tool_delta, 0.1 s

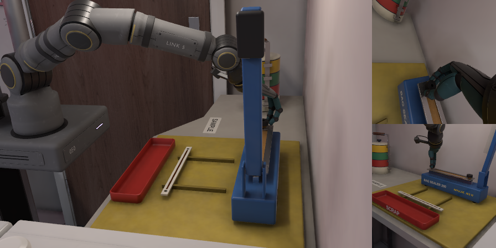R 168 376 886, -1 100 -1, 93 1 37, 23, tips 12 22 105, 18 57 105, 3 57 104. Base. Camera 491, -3 39 92, 100 7 0

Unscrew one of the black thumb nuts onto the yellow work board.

R500500501500501569504t501499499i500504500m500504500 B500500500
